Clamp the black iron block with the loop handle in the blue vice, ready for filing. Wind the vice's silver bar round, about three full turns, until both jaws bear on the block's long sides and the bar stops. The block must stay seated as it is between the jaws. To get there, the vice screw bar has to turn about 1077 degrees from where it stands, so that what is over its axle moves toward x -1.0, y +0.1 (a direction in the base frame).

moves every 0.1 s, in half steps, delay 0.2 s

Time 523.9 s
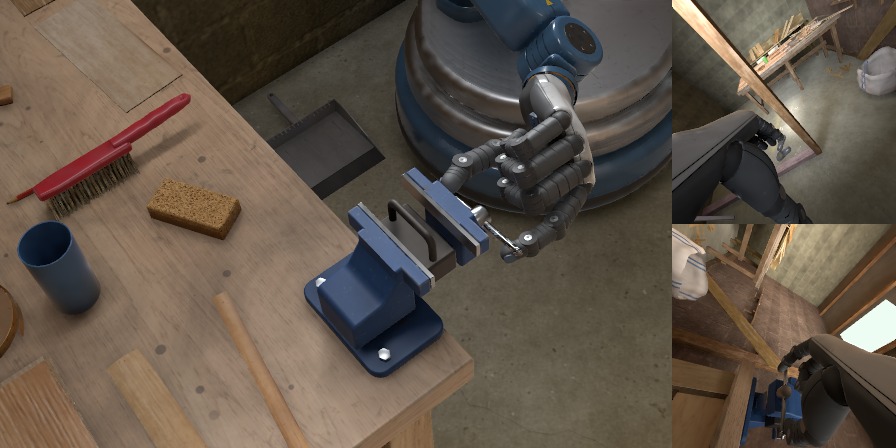C554 R512724406421501438558467425043t491526670i537621679m509562605r486557593l470555585e490680551 L624681503500600500436500577136t521516675i530352677m506351678r482350673l460353646e616683617

Rt527473503
R486494501473500489500t526474502
R486494501472500487500t527474502
Rt526474502
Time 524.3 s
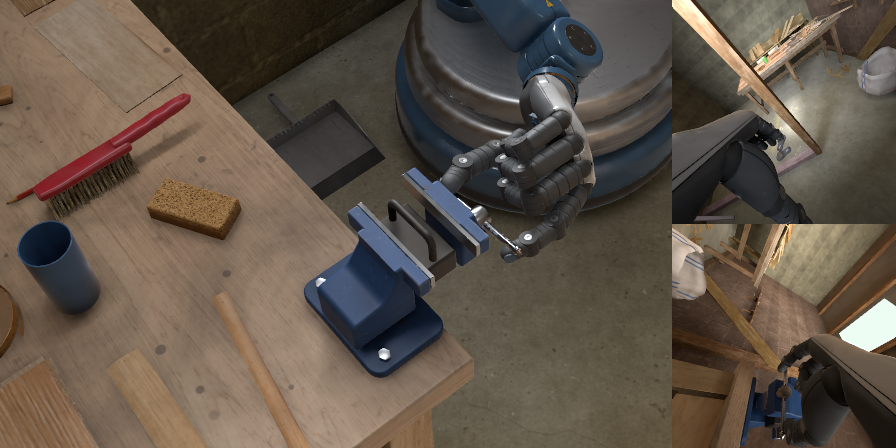C554 R512724406421501439558467425044t491526670i537620679m509562605r486557593l470555585e490681551 L624681503500600500436500577136t521516675i530352677m506351678r482350673l460353646e616683617

Rt527473503
R488496501473500489500t526474502
Rt527473502
R488494501472500487500t526474502
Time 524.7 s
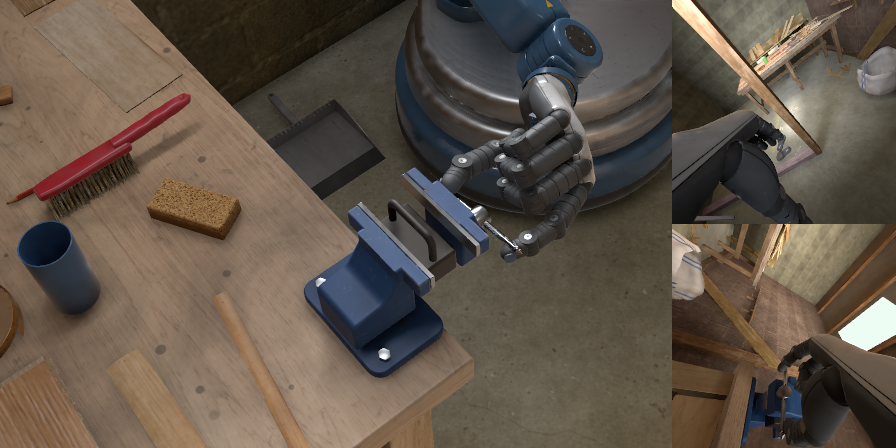C554 R512724406421501438557465426044t492526670i537621679m509562605r486557593l470555585e490681551 L624681503500600500436500577136t521516675i530352677m506351678r482350673l460353646e616683617

Rt527473503
R488496501472500487500t526474502
hold
R486496501t526474502
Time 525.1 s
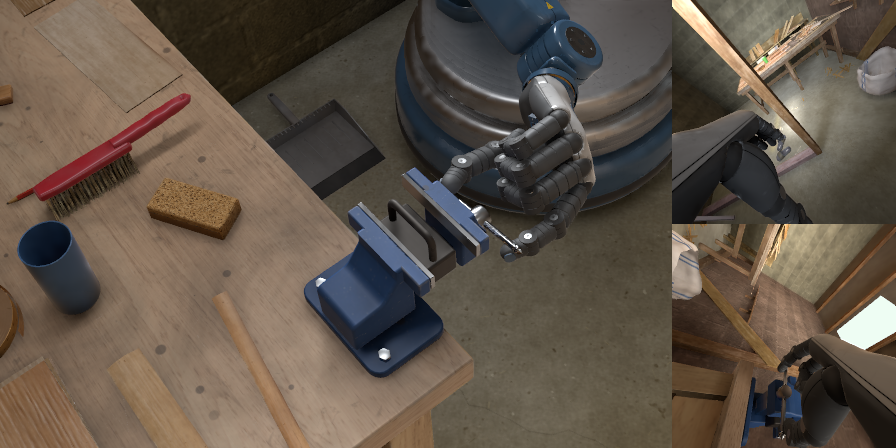C554 R512724406421501438557464426044t491526670i537620679m509562605r486557593l470555585e490681550 L624681503500600500436500577136t521516675i530352677m506351678r482350673l460353646e616683617

R486496501473500489500t527474503
Rt526475502i464522491
R488496501472500487500t527474503
R488494501472500487500t526474502
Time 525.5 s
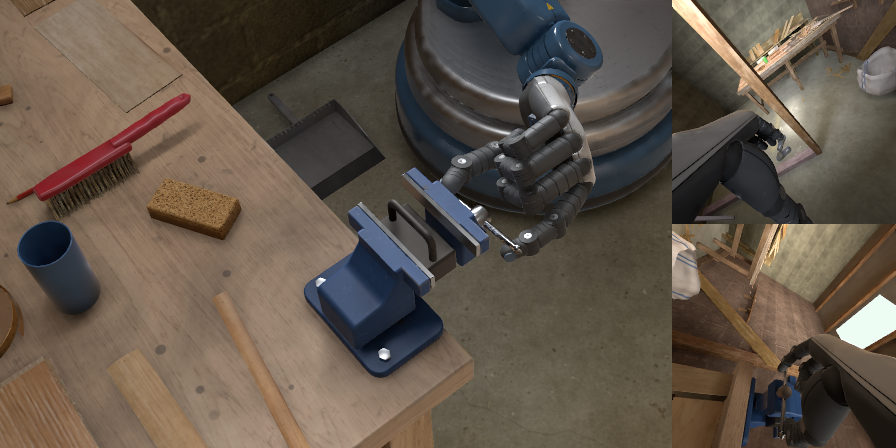C554 R512724406421501438557463427044t491526670i537620679m509562605r486557593l470555585e490681550 L624681503500600500436500577136t521516675i530352677m506351678r482350673l460353646e616683617

R488494501472500487500t527474503
Rt526474503
R488496501473500489500t527474503
R488496501472500487500t526474502
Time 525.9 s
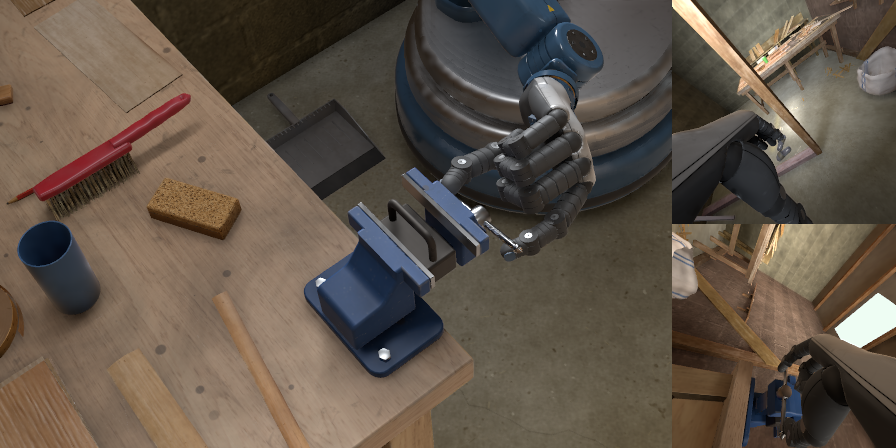C554 R512724406421501439556461427044t491526670i537620679m509562605r486557593l470555585e491681550 L624681503500600501436500577136t521516675i530352677m506351678r482350673l460353646e616683617

R486496501472500487500t527474502i464522492
R488496501472500487500t526474502
Rt527473503
R488496501472500487500t526474503
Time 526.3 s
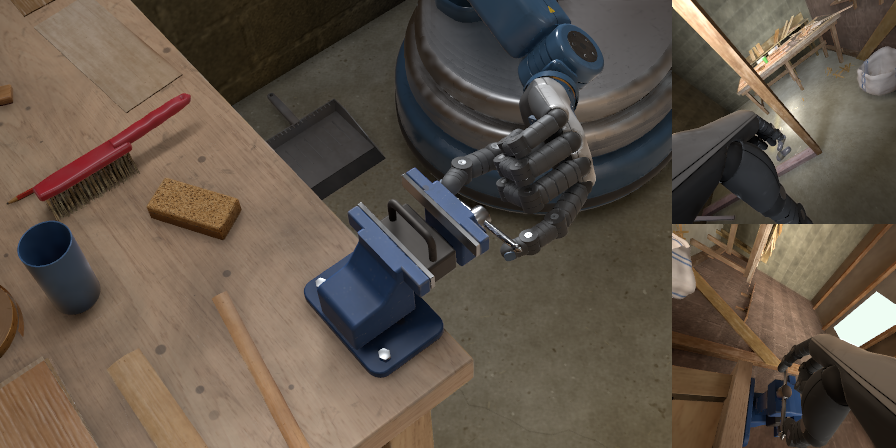C554 R512724406421501439556460427043t492526670i537621679m509562605r486557593l470555585e491681549 L624681503500600500436500577136t521516675i530352677m506351678r482350673l460353646e616683617

Rt527474503
R488496501472500487500t526473503
R488496501472500487500t527474503
R488496501472500487500t526474502i463522493
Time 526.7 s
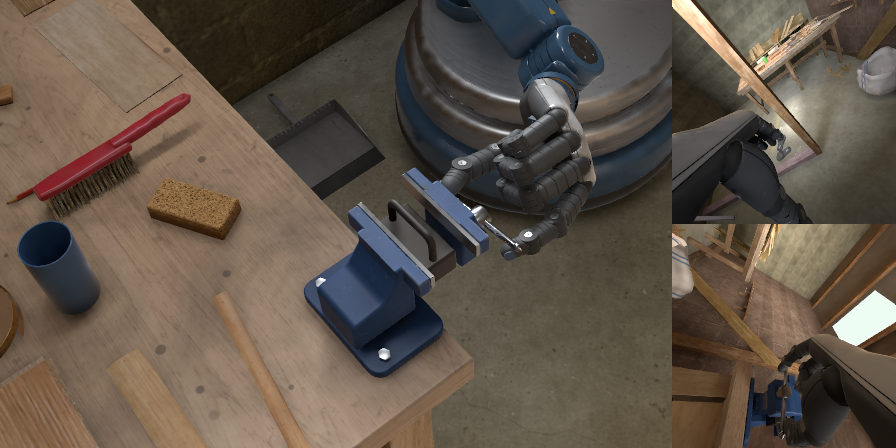C554 R512724406421501439556459428044t491526670i537621679m509562605r486557593l470555585e491681549 L624681503500600500436500577136t521516675i530352677m506351678r482350673l460353646e616683617

R488496501472500487500t527473502
R488496501472500487500t526473502
R488494499472500485500t526473503
R488494499472500485500
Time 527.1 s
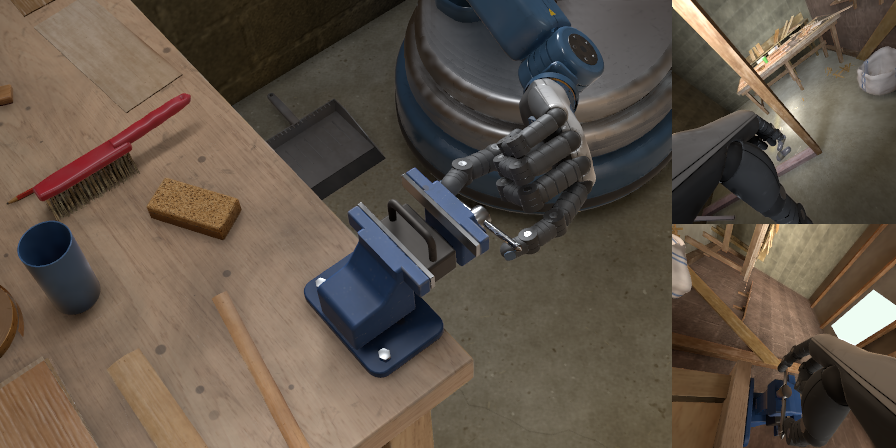C554 R512724406421500439556458428043t492527670i537621679m509562605r486557593l470555585e491681549 L624681503500600500436500577136t521516675i530352677m506351678r482350673l460353646e616683617

hold
R486496501472500487500
Rt527473502i464521491
Rt526473502
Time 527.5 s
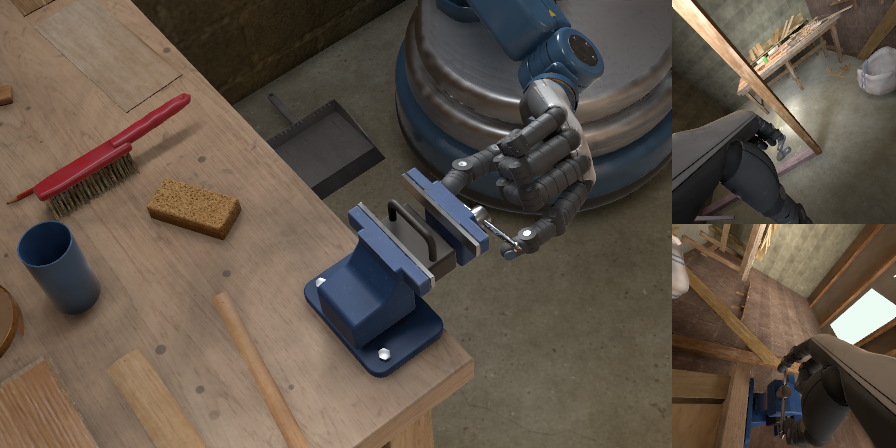C554 R512724406421501438555457429044t492526670i537621680m509562605r486557593l470555585e491681549 L624681503500600500436500577136t521516675i530352677m506351678r482350673l460353646e616683617

hold
R488496501
R488496501472500487500t527473502
Rt526474502
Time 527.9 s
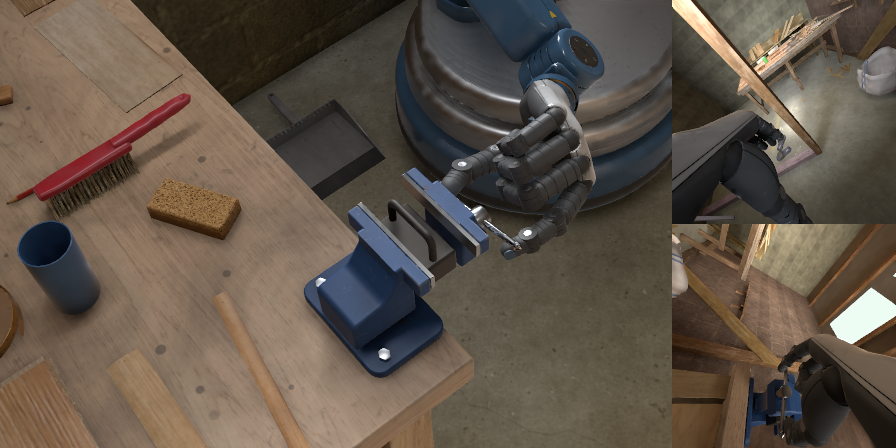C554 R512724406421500439555456429044t492527670i537621679m509562605r486557593l470555585e491681548 L624681503500600500436500577136t521516675i530352677m506351678r482350673l460353646e616683617

Rt526473502i464520492
R488496499472500485500t525474502
Rt526473502
R488496501472500485500t525474502
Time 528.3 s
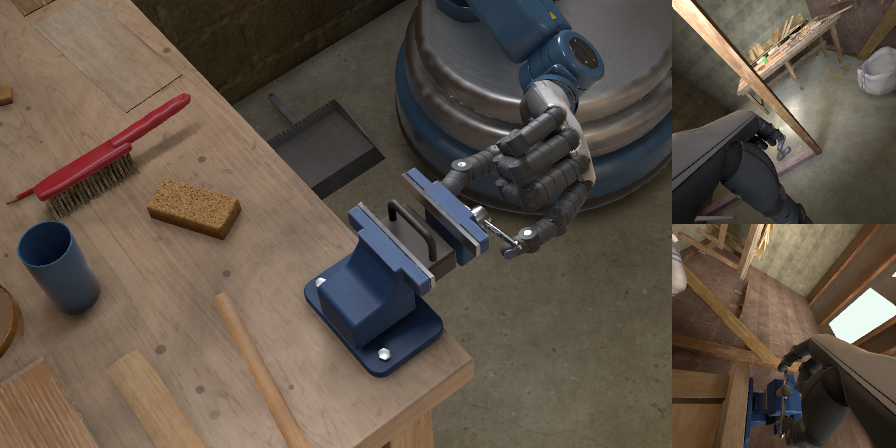C554 R512724406421500439555455429044t493526670i537621679m509562605r486557593l470555585e491681548 L624681503500600500436500577136t521516675i530352677m506351678r482350673l460353646e616683617

R488496501t526474503
R488496499472500485500t525474502
Rt526473503
R488494501472500485500t525474502
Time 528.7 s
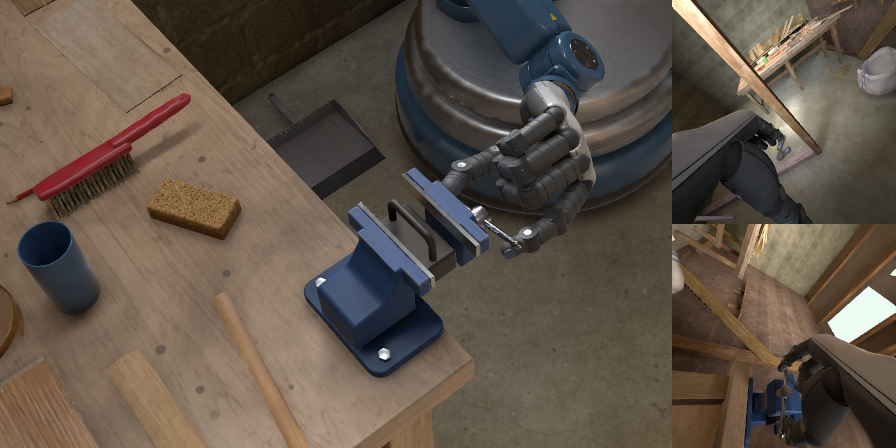C554 R512724406421500439554454430044t492526670i537621679m509562605r486557593l470555585e492681548 L624681503500600500436500577136t521516675i530352677m506351678r482350673l460353646e616683617

R488494501472500485500t526474503i464520493
R488494501472500485500t525474502
R488494501472500485500t527474503
R488494501472500485500t525474502
R488494499472500485500t526474502
R488494499470500485500t525474502
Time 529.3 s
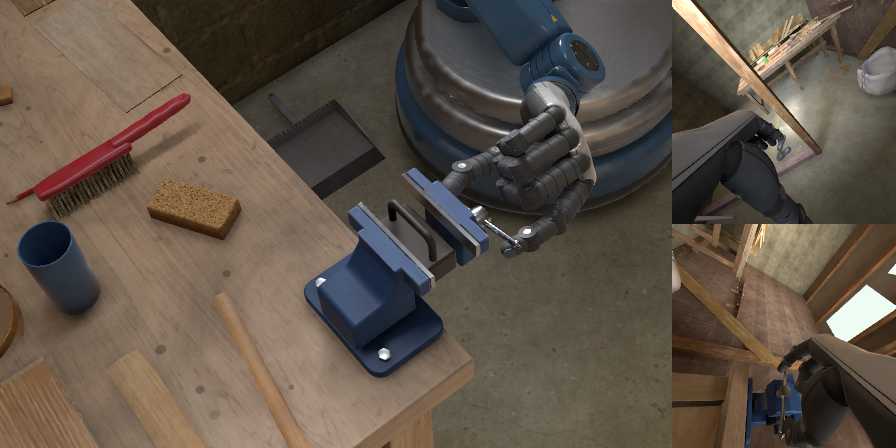C554 R512724406421500439554452431044t492526670i537620679m509562605r486557593l470555585e492681547 L624681503500600500436500577136t521516675i530352677m506351678r482350673l460353646e616683617

Rt527474502
R488494499472500485500t526474502
R488494499472500483500i464521492
Rt525474502
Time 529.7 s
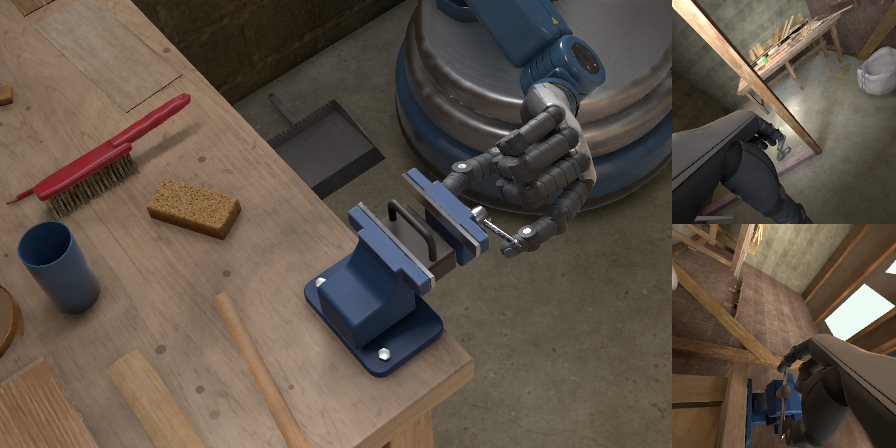C554 R512724405421499439554451431044t492525670i537620679m509562605r486557593l470555585e492681547 L624681503500600500436500577136t521516675i530352677m506351678r482350673l460353646e616683617

R488494499470500485500t527474502
Rt526474502
Rt527474502
R488494501472500485500t526474502
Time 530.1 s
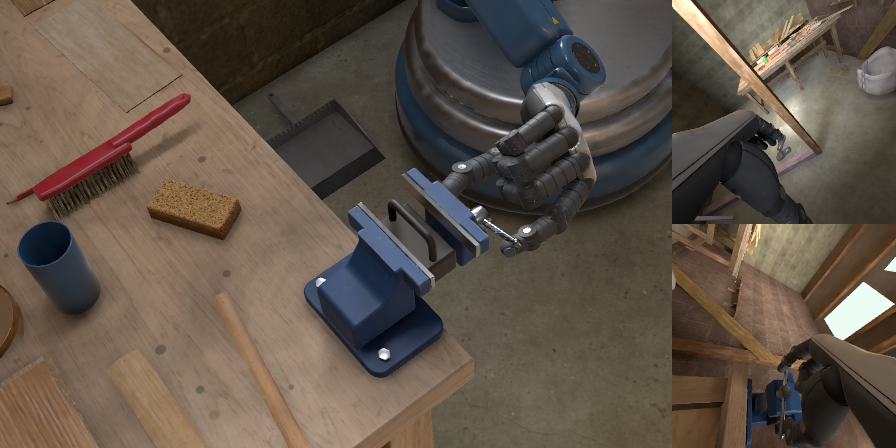C554 R512724405421500439553450432044t492525670i537620679m509562605r486557593l470555585e492681546 L624681503500600500436500577136t521516675i530352677m506351678r482350673l460353646e616683617

R488494501470500485500
hold
R488494499470500483500t527475503i464522492
Rt525475503
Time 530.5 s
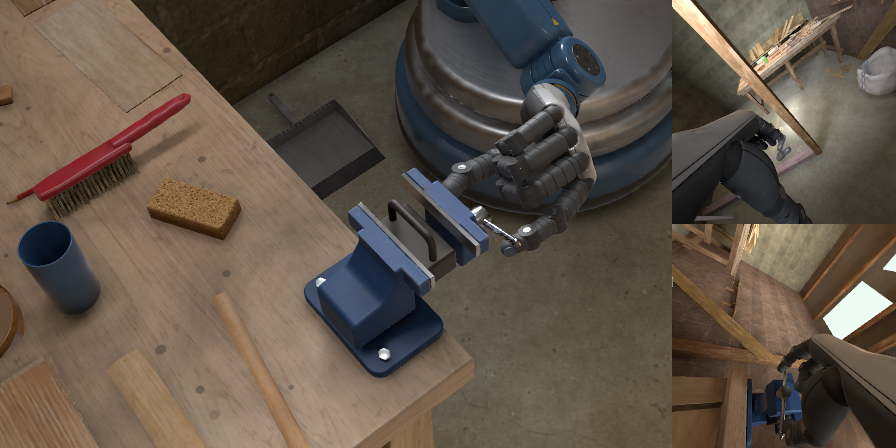C554 R512724405421500439553449432044t492525670i537620679m509562605r486557593l470555585e492681546 L624681503500600501436500577136t521516675i530352677m506351678r482350673l460353646e616683617

Rt527475502
Rt525474502
R488496499470500485500t526474502
Rt525475502i463522491
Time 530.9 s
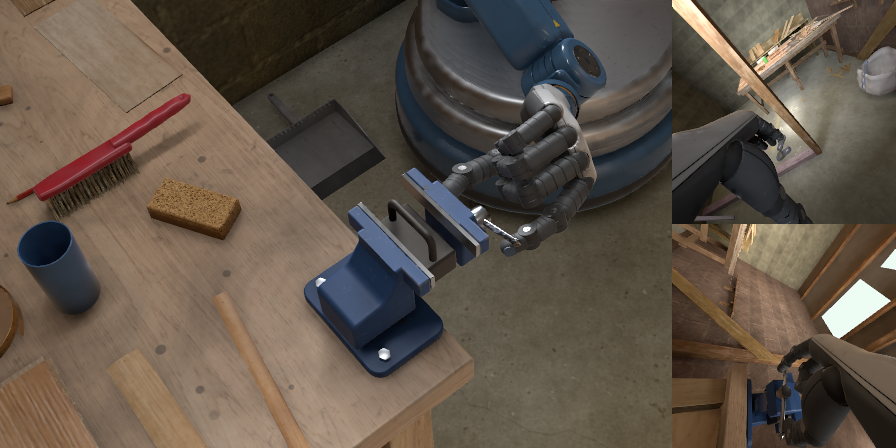C554 R512724405421500439552447433044t492525670i538620679m509562605r486557593l470555585e493681546 L624681503500600500436500577136t521516675i530352677m506351678r482350673l460353646e616683617

Rt526474502
R488494501472500485500t525475502
R490494501470500485500t526474503
Rt525474503
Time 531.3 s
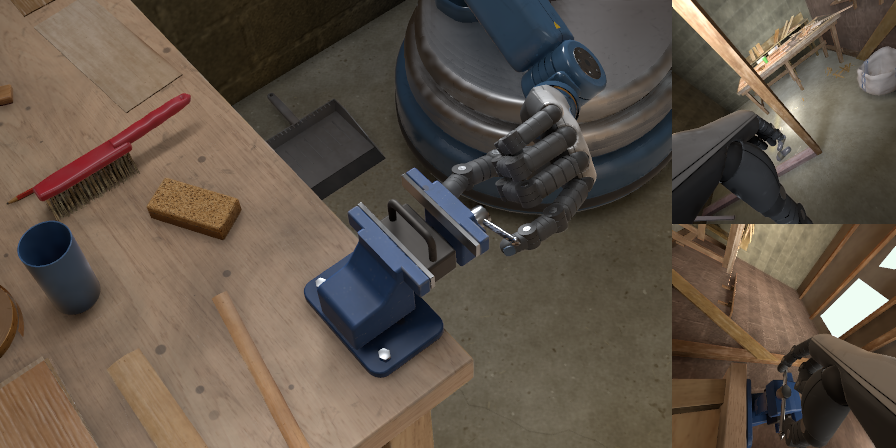C554 R512724405421500439552446433044t492526670i538620679m509562605r486557593l470555585e493681545 L624681503500600500436500577136t521516675i530352677m506351678r482350673l460353646e616683617

R490494501470500483500t526474503i463522492
Rt525474502
Rt526474502
Rt525474502
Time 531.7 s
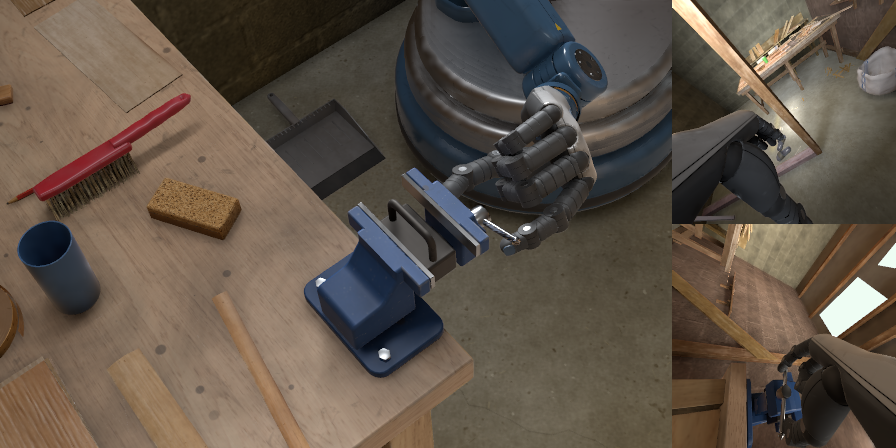C554 R512724405421500439551445434044t492526670i538620679m509562605r486557593l470555585e494681545 L624681503500600501436500577136t521516675i530352677m506351678r482350673l460353646e616683617

R488496499470500485500t526474502
Rt525474502
R490494499470500483500t526474502
Rt525474502
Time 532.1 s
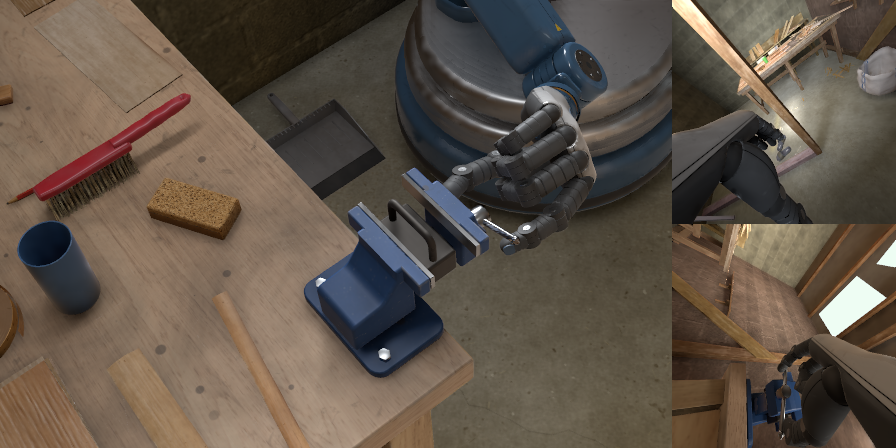C554 R512724405421499439551444435044t493526670i538620679m509562605r486557593l470555585e494681545 L624681503500600500436500577136t521516675i530352677m506351678r482350673l460353646e616683617

Rt526474502
Rt525474502
R488496501470500483500t526474502
Rt525474502
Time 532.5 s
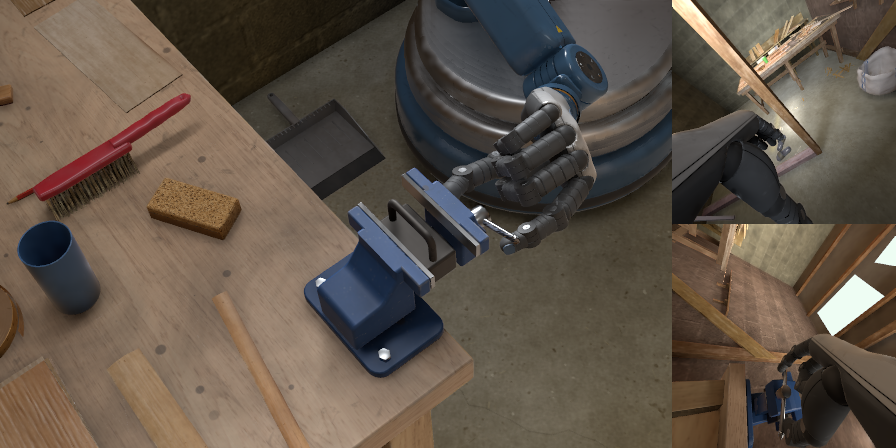C554 R512724405421499439550443435044t493526670i538620679m509562605r486557593l470555585e494681544 L624681503500600500436500577136t521516675i530352677m506351678r482350673l460353646e616683617

Rt525474502i463522492
R490496499t526474502
R490496499470500483500t525474502
Rt529474502
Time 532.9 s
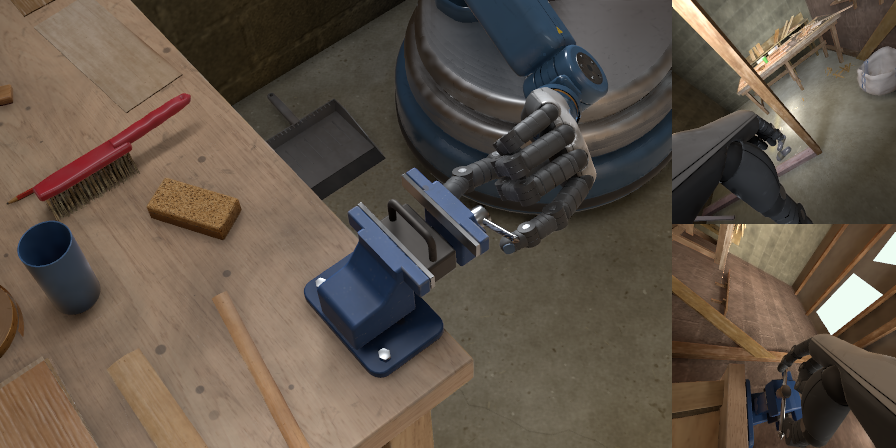C554 R512724405421499439550442436044t493526670i538621679m509562605r486557593l470555585e494681544 L624681503500600500436500577136t521516675i530352677m506351678r482350673l460353646e616683617

Rt532473503
R490496499470500485500t529474502
R490496499470500483500t531473503
Rt529474502
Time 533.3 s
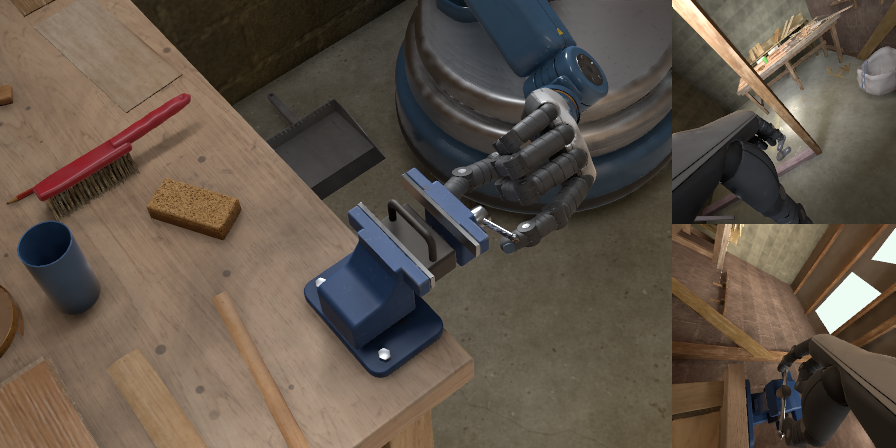C554 R512724405421500439549441436044t493526670i538621679m509562605r486557593l470555585e494681544 L624681503500600500436500577136t521516675i530352677m506351678r482350673l460353646e616683617

Rt532473503
R490496501470500485500t529474502
Rt531473503i463522493
R490496499470500483500t529473503
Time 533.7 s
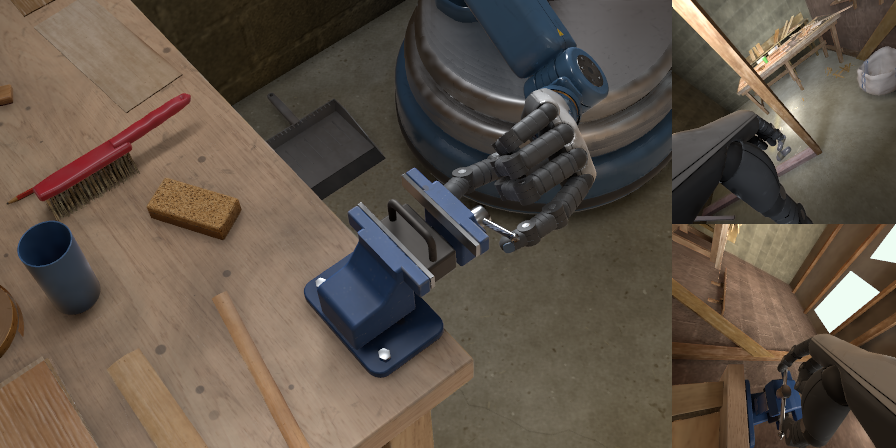C554 R512724405421499439549440437044t493526670i538621679m509562605r486557593l470555585e495681543 L624681503500600500436500577136t521516675i530352677m506351678r482350673l460353646e616683617

Rt531473503
Rt529473502
R488496501470500483500t532474502i463522491
Rt529473502
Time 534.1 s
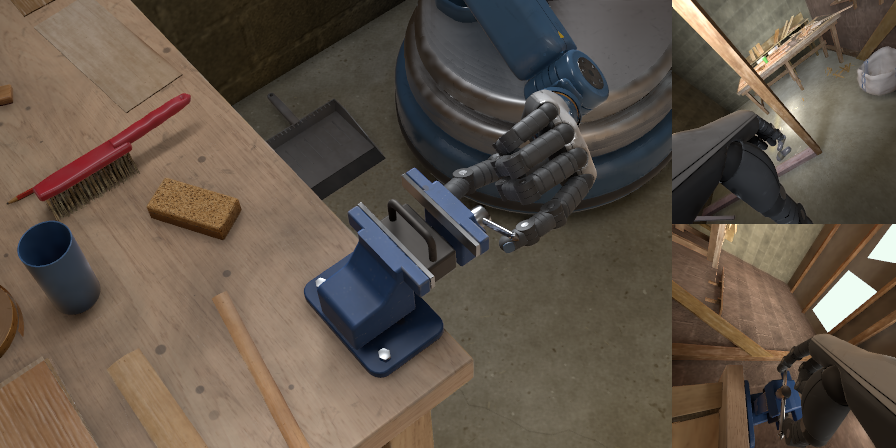C554 R513724405421499439549439438044t493525671i538620680m509562605r486557593l470555585e495681543 L624681503500600500436500577136t521516675i530352677m506351678r482350673l460353646e616683617

Rt532474503
R490496499470500483500t529473502
Rt531474502
R488496501470500483500t529473502i463522491
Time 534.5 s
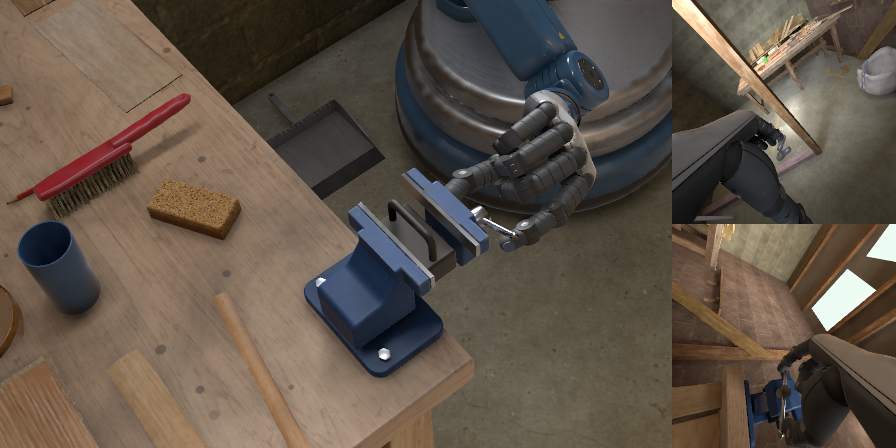C554 R513724405421499439548437439044t493526670i538621680m509562605r486557593l470555585e495681543 L624681503500600500436500577136t521516675i530352677m506351678r482350673l460353646e616683617

Rt532474503
Rt529473503
Rt531473503
R490496501470500483500t529473502
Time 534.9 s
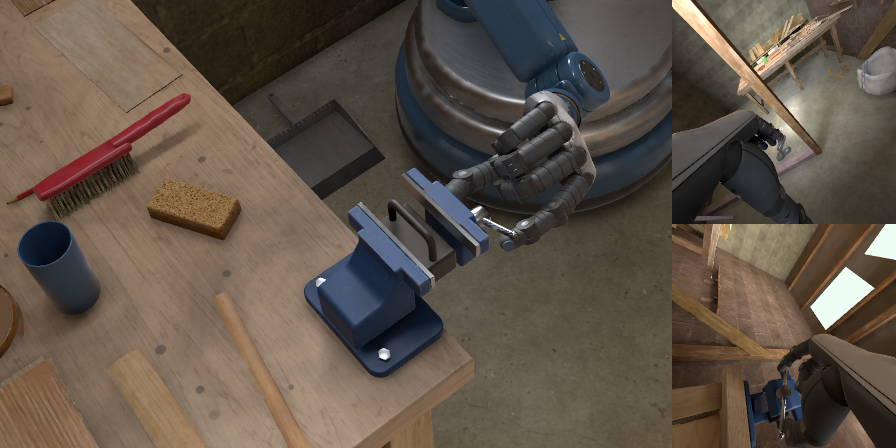C554 R513724405421499439547436439044t493526670i538620679m509562605r486557593l470555585e496681542 L624681503500600500436500577136t521516675i530352677m506351678r482350673l460353646e616683617

Rt531473502
Rt529473502
Rt531473502
Rt529473502
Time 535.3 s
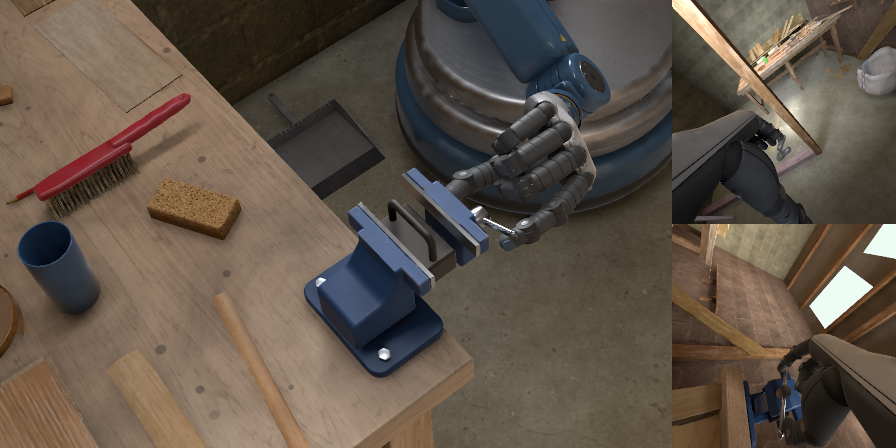C554 R513724405421499439547435440044t493526670i538621679m509562605r486557593l470555585e496681542 L624681503500600500436500577136t521516675i530352677m506351678r482350673l460353646e616683617

Rt528474502
Rt524474502
Rt529473503
R490496499470500483500t525474502
Rt529473503i463521492
Rt526474502
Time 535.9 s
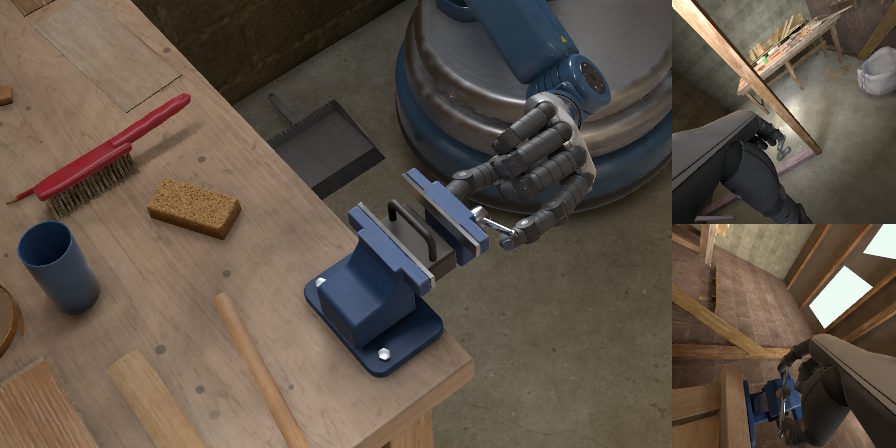C554 R512724405421499439547435440044t494526670i538621679m509562605r486557593l470555585e496681542 L624681503500600500436500577136t521516675i530352677m506351678r482350673l460353646e616683617

R490496499472498481500t529474502
Rt525474502
R490496499470500483500t530474503
R490496499470500483500t525474502
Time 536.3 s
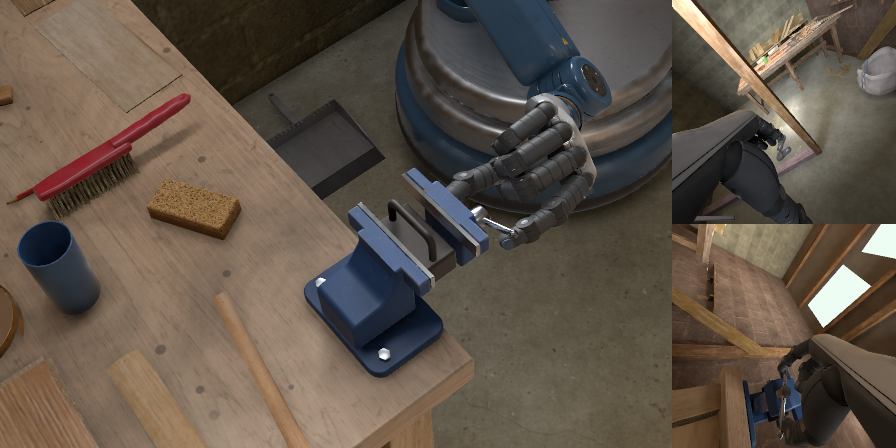C554 R513724405421499439546434441044t493526670i538621679m509562605r486557593l470555585e497681541 L624681503500600500436500577136t521516675i530352677m506351678r482350673l460353646e616683617

R490496499470500483500t528474502i463521492
R490496499470500483500t524474502
R490496499470500483500t529474502
R490494499470500483500t526473502
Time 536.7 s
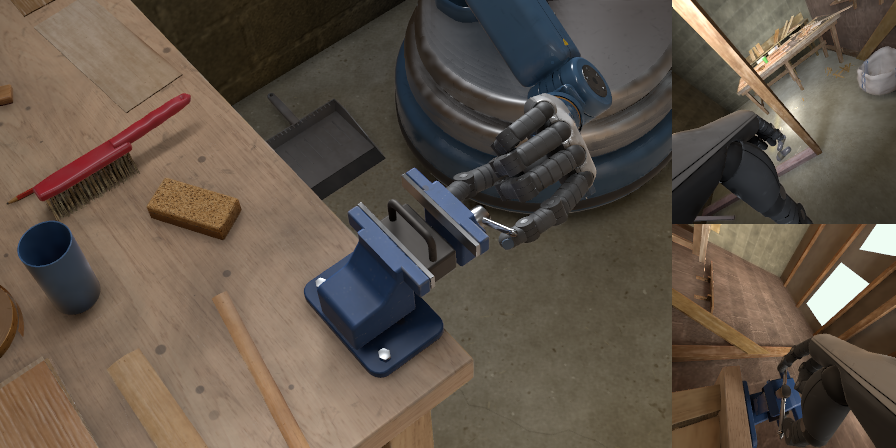C554 R513724405421499439545432442044t493526670i538621679m509562605r486557593l470555585e497681541 L624681503500600500436500577136t521516675i530352677m506351678r482350673l460353646e616683617

R490496499470500483500t531473503
Rt525474502
R490496499470500483500t529474502i463521492
Rt526474502
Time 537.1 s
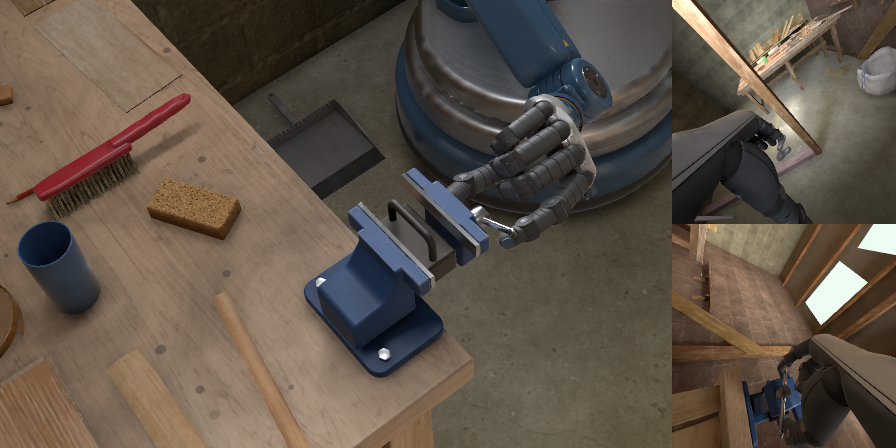C554 R513724405421499439545431443044t493526670i538621679m509562605r486557593l470555585e498681540 L624681503500600500436500577136t521516675i530352677m506351678r482350673l460353646e616683617

R490494499470500483500t529473503
R490494499470500483500t528474502
R490496499468500483500t524474502
Rt530474502i463521492
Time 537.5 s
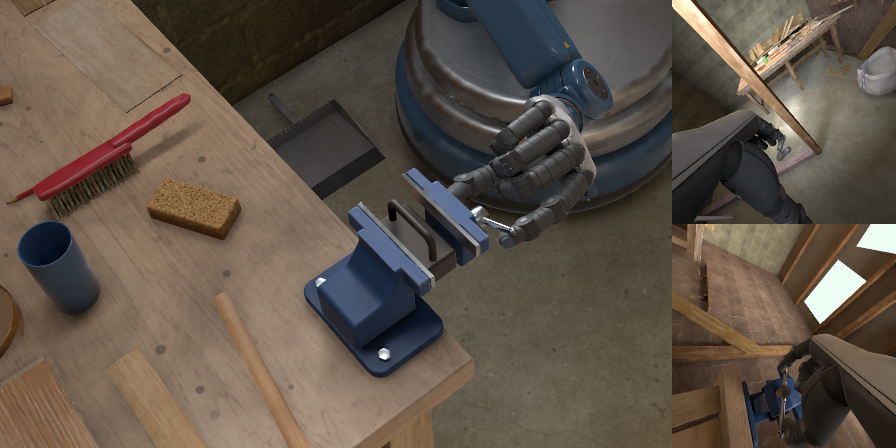C554 R513724405421499439544430444044t493526670i538620679m509562605r486557593l470555585e498681540 L624681503500600500436500577136t521516675i530352677m506351678r482350673l460353646e616683617

R490494499470500483500t528473503
Rt525474502
Rt530474502
R490496499468502483500t528474502
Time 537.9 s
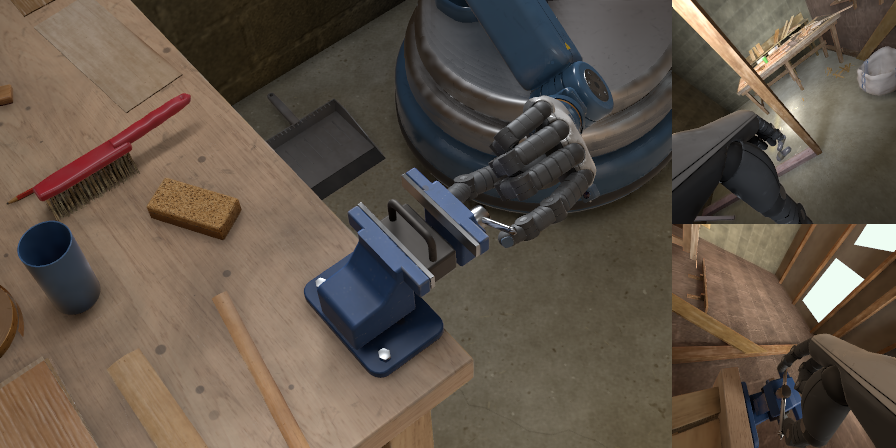C554 R513724405421499439543429445044t493526670i538620679m509562605r486557593l470555585e498681540 L624681503500600500436500577136t521516675i530352677m506351678r482350673l460353646e616683617

Rt524475502
R490494499470500483500t531474503
Rt526474502
R488496499470500483500t524475502
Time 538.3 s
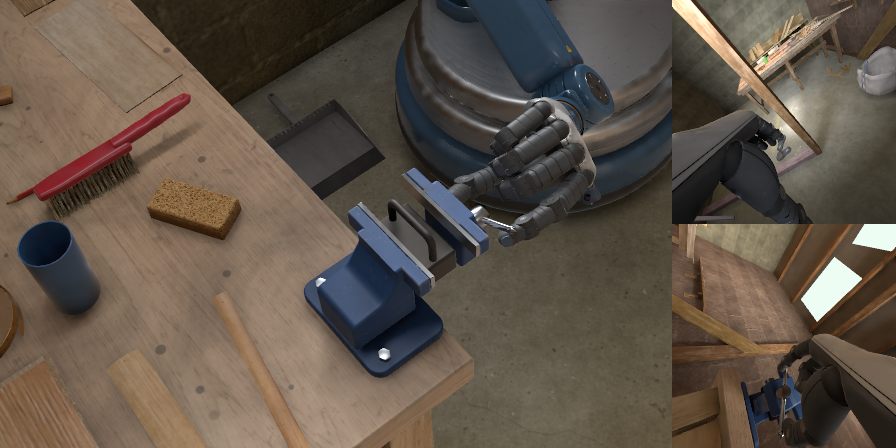C554 R513724405421498439543428446044t493526670i538620679m509562605r486557593l470555585e499681539 L624681503500600500436500577136t521516675i530352677m506351678r482350673l460353646e616683617

Rt531474502
R490494499470500483500t526474502
Rt524474502
R490496499470500483500t531473503
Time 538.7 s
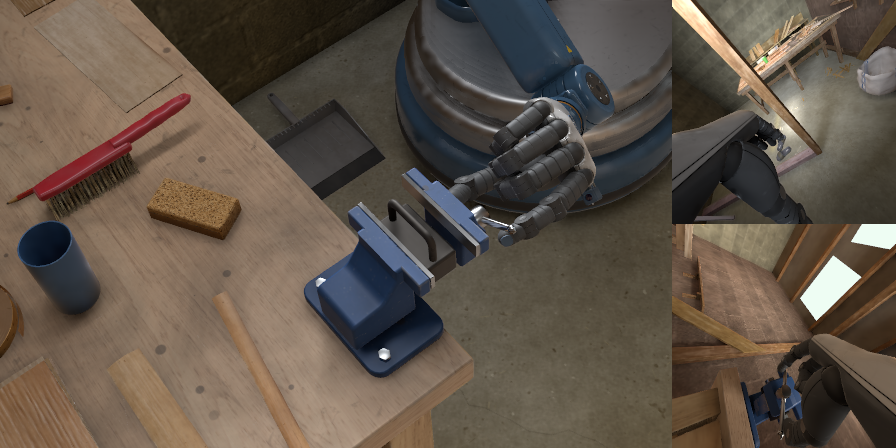C554 R513724405421499439542427446044t493526670i538620679m509562605r486557593l470555585e499681539 L624681503500600500436500577136t521516675i530352677m506351678r482350673l460353646e616683617

hold
R490496499470500483500t528473502
Rt525474502
R490496499470500483500t531473502
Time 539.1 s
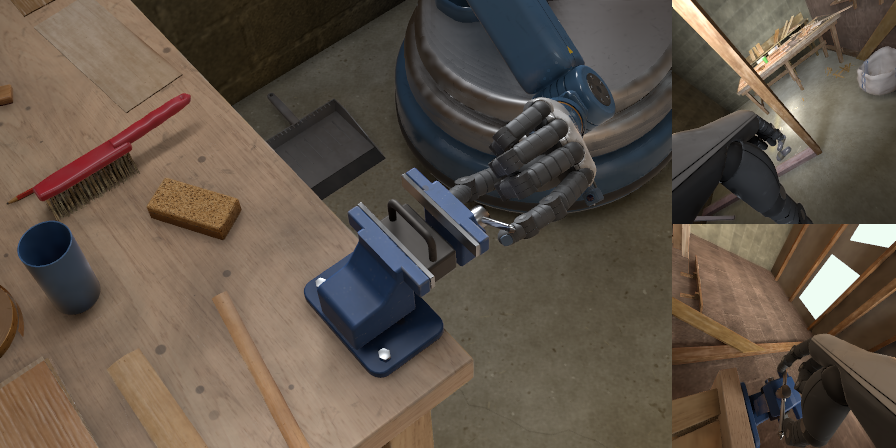C554 R513724405421499439542426447044t493526671i538620679m509562605r486557593l470555585e500681538 L624681503500600500436500577136t521516675i530352677m506351678r482350673l460353646e616683617

Rt528474502
R490496499470502483500t525474502
R490496499468502483500t530473502
Rt527474502
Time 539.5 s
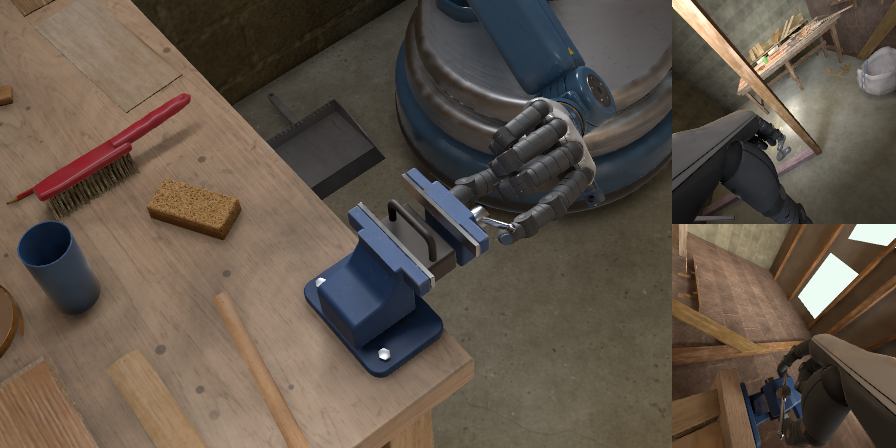C554 R513724405421499439541425448044t493526670i538621679m509562605r486557593l470555585e500681538 L624681503500600500436500577136t521516675i530352677m506351678r482350673l460353646e616683617

Rt524474502
R488494501470500483500t529474502
Rt526474502
R490496499470500483500t529473502i463520492
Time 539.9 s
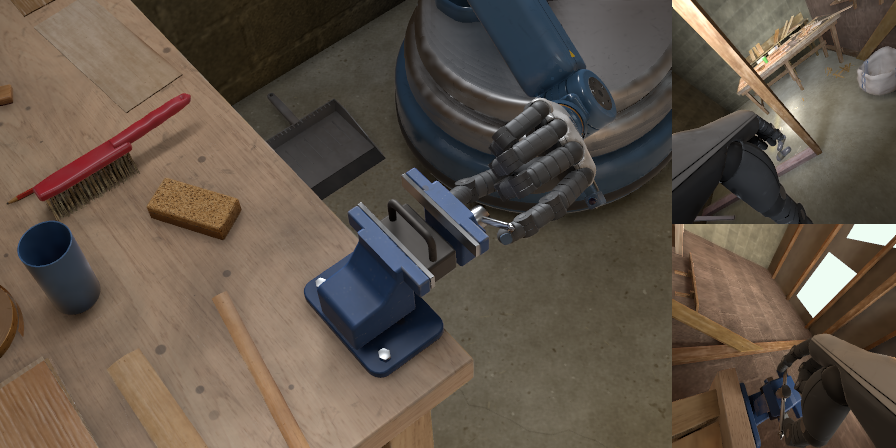C554 R513724405421498439541424449044t493526670i538621679m509562605r486557593l470555585e501681537 L624681503500600500436500577136t521516675i530352677m506351678r482350673l460353646e616683617

R490496499470500483500t528474502
R490496501470500483500t525474502
Rt530473502
R490496501470502483500t528473502
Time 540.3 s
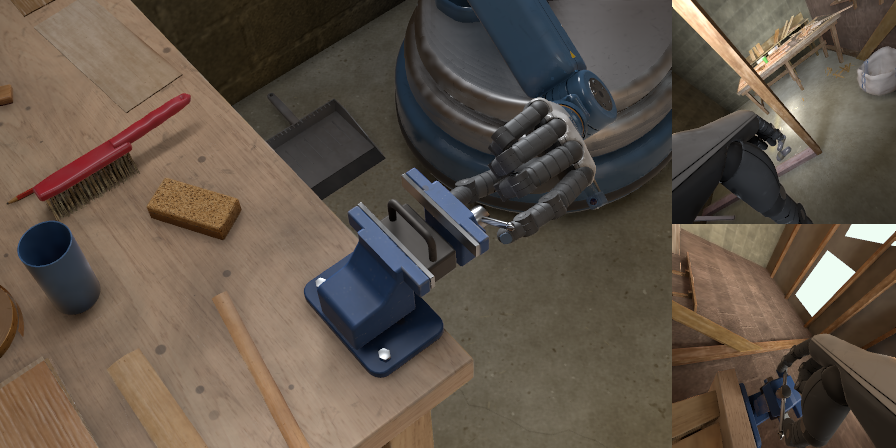C554 R513724405421499439540423450044t493526670i538620679m509562605r486557593l470555585e501681537 L624681503500600500436500577136t521516675i530352677m506351678r482350673l460353646e616683617

Rt524474502
R490496501470500483500t529473502
Rt525474502
R490496501470500483500t531474503
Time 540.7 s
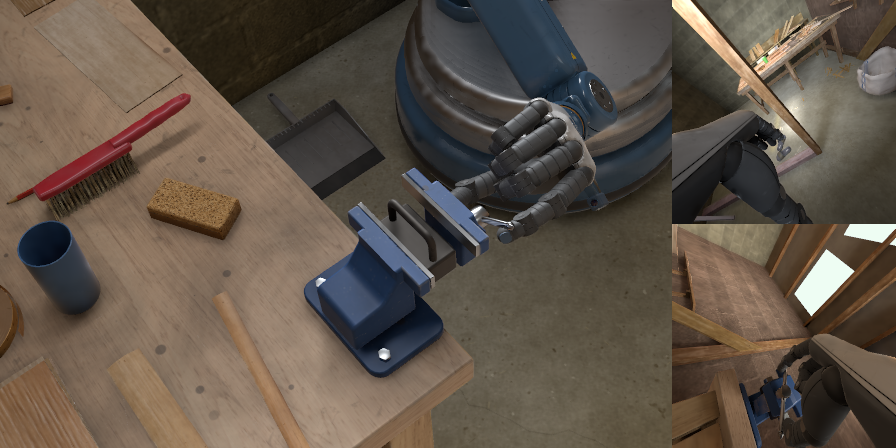C554 R513724405421499439539423450044t493526670i538620679m509562605r486557593l470555585e501681537 L624681503500600500436500577136t521516675i530352677m506351678r482350673l460353646e616683617

R490496501470500483500t530474503
R490496501470500483500t525474502
R488496501470500483500t531474502
Rt530473502
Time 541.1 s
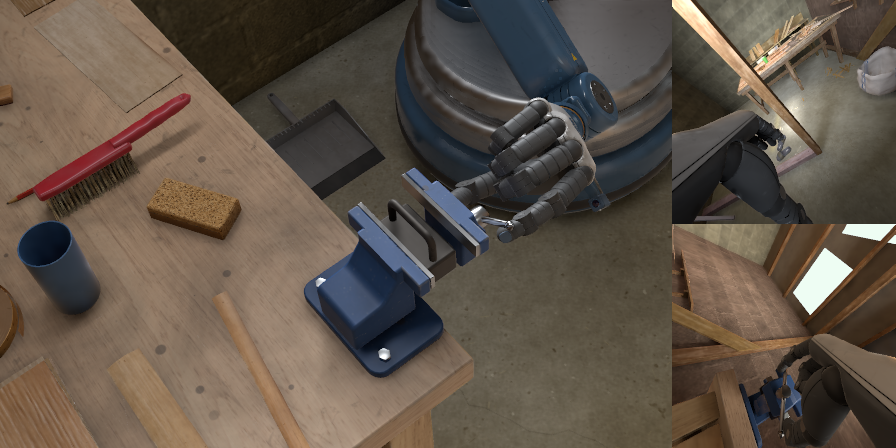C554 R513724405421499439539422451044t493526670i538620679m509562605r486557593l470555585e502682536 L624681503500600500436500577136t521516675i530352677m506351678r482350673l460353646e616683617

R490496501470502483500t526474502
Rt531474503
R490496501468502483500t525474503
Rt528473503i463520493
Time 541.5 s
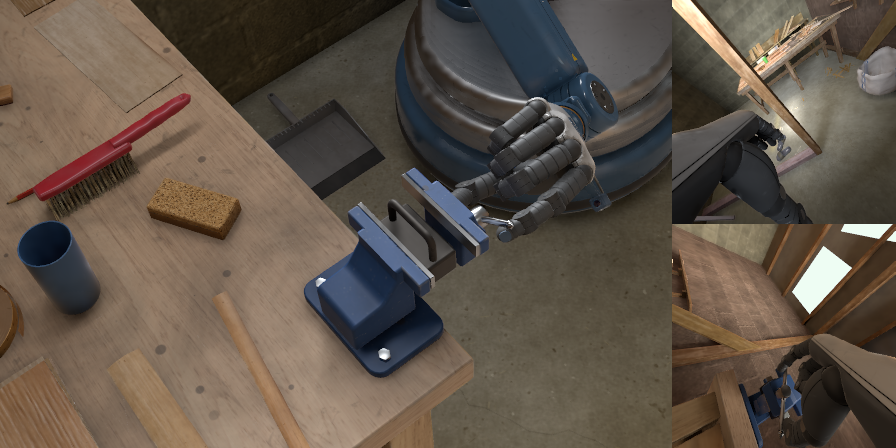C554 R513724405421499439538421452044t493526670i538621679m509562605r486557593l470555585e502682536 L624681503500600500436500577136t521516675i530352677m506351678r482350673l460353646e616683617

R490494501470500483500t527473502
Rt525474502
R488496501470500483500t526473502
Rt531473502
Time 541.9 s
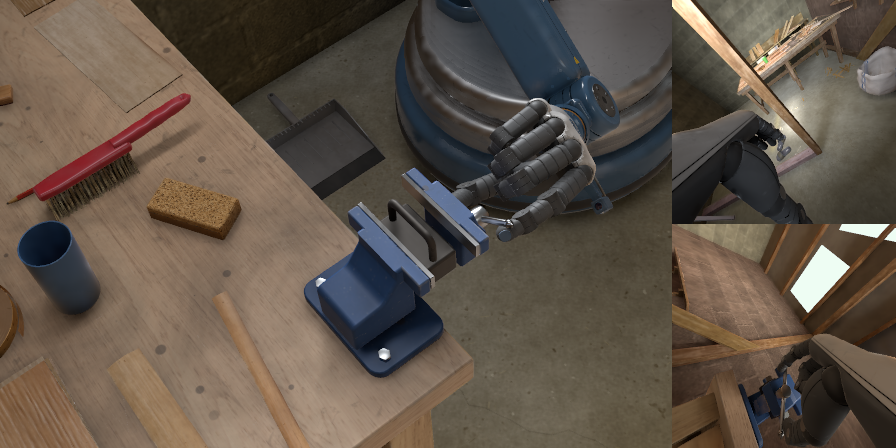C554 R513724405421499439537420453044t493526671i538621679m509562605r486557593l470555585e503682536 L624681503500600500436500577136t521516675i530352677m506351678r482350673l460353646e616683617

R490494499470502483500t528472502i463519492
Rt526473502
R490494499468502483500t530473502
Rt528473502
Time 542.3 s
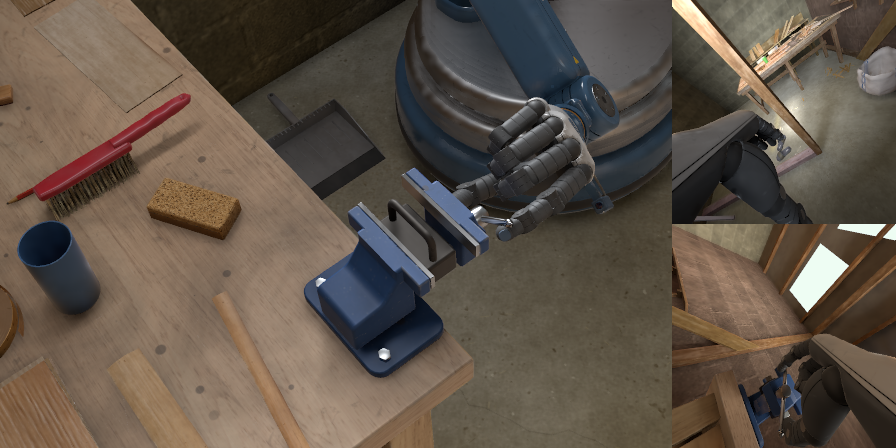C554 R513724405421499439537419454044t493526670i538621679m509562605r486557593l470555585e503682535 L624681503500600500436500577136t521516675i530352677m506351678r482350673l460353646e616683617

R488496501470500483500t526474502
R488496501t525474502
R488496501470502483500t529473502
Rt528473502
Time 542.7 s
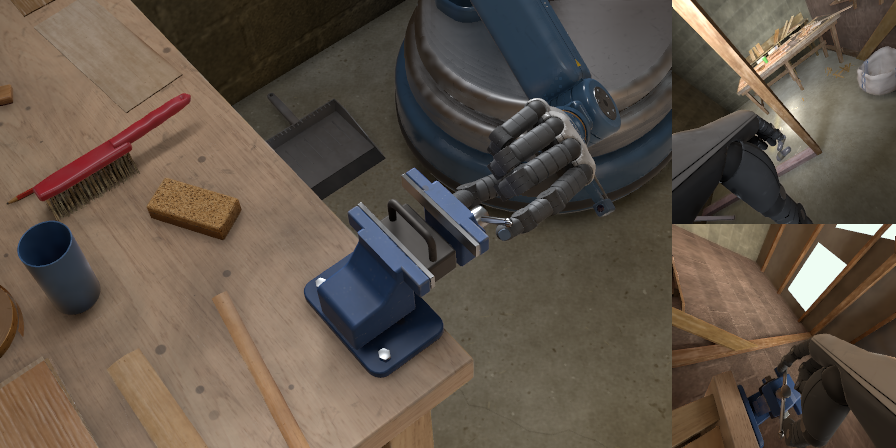C554 R513724405421498439536418455044t493526670i538620679m509562605r486557593l470555585e504682535 L624681503500600500436500577136t521516675i530352677m506351678r482350673l460353646e615683617

Rt525474502
Rt529473503
Rt528473502
Rt525474502
